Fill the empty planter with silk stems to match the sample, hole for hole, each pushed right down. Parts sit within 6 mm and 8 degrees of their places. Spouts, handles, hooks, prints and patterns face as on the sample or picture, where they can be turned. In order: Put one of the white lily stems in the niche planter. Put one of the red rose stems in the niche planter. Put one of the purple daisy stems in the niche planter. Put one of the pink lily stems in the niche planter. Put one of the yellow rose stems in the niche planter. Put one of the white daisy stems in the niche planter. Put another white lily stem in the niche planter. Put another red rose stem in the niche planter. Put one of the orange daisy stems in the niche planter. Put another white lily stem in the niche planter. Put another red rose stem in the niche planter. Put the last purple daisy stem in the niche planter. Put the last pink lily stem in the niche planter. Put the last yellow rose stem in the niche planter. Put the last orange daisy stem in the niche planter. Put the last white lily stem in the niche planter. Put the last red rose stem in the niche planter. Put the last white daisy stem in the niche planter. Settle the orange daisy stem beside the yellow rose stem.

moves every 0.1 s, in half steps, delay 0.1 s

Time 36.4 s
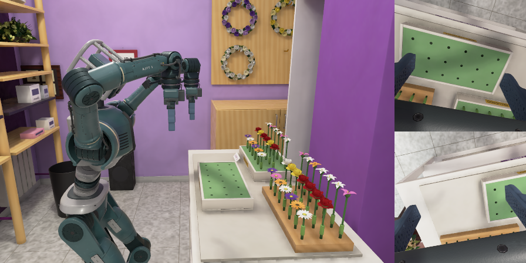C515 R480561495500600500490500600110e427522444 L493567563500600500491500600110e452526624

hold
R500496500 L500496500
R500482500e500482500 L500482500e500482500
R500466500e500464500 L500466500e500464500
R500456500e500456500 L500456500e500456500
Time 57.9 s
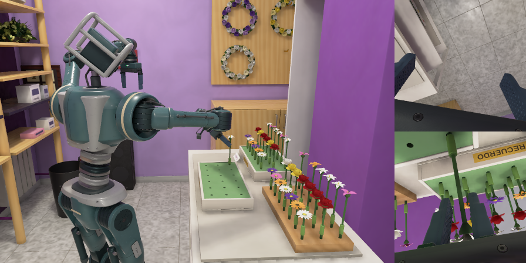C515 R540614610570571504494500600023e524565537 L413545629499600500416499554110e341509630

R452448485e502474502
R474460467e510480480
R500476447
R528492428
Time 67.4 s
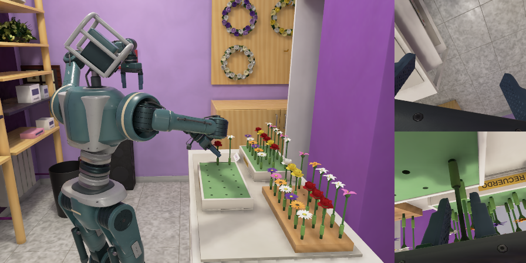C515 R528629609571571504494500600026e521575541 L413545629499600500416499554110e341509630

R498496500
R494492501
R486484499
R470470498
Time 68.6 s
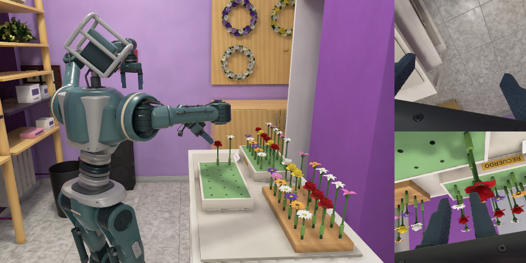C515 R519608599570571505493500600026e524559539 L413545629499600500416500554110e341509630

R573512428499502506500e527498399
R571520428499500506500e519502398
R570522430499500506500
R570522430499500504500
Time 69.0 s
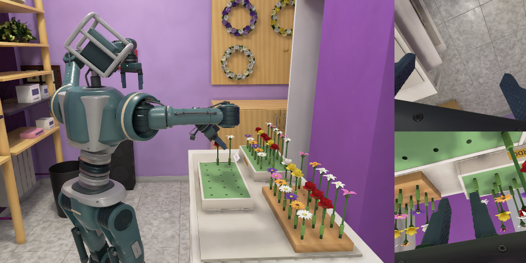C515 R535611583567574504494500600026e530556518 L413545629499600500416500554110e341509630

R570524430499500506500
R571524428499500506500
R571524428499500504500
R570522430499500504500
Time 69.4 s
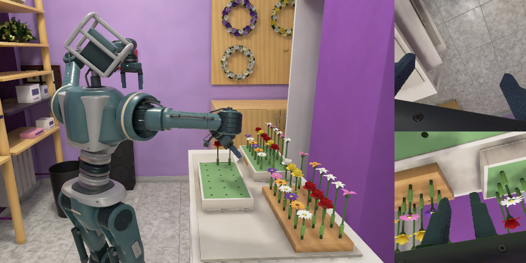C515 R551616568564577504493500600026e529558496 L413545629499600500416500554110e341509630

R570524430499500506500
R567528439
R563532449
R557538466
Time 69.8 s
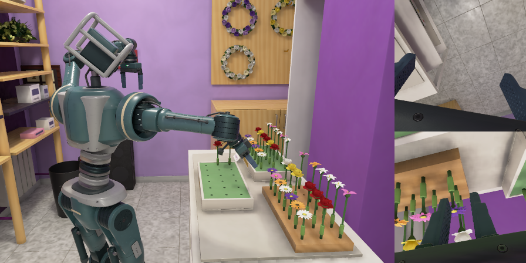C515 R566622553562579504493500600026e525559481 L413545629500600500416500554110e341509630

R550546483
R546552494
R543556500
R538550503
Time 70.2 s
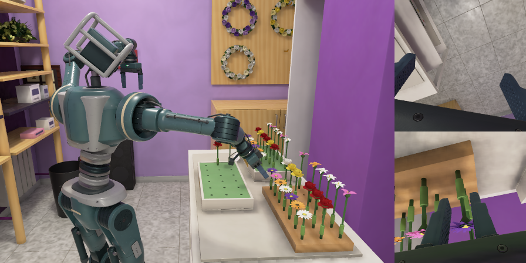C515 R577633550562579504493500600026e525560480 L413545629499600500416499554110e341509630

R532542504
R522530502
R514518501
hold
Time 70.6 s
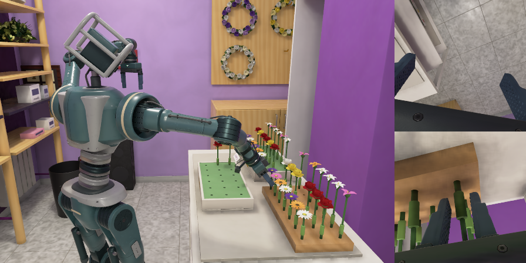C515 R584641550562579504494500600026e527563486 L413545629499600500416499554110e341509630

hold
hold
R500500500500500500474
hold
hold
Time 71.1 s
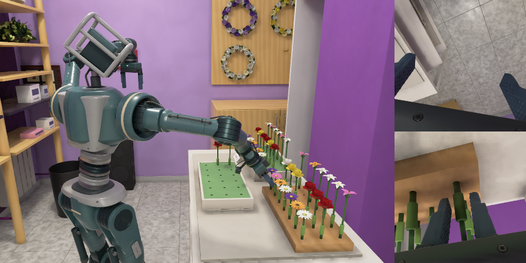C515 R584642550562579504493500600021e527563486 L413545629499600500416499554110e341509630

hold
hold
hold
R500494500
R500484498
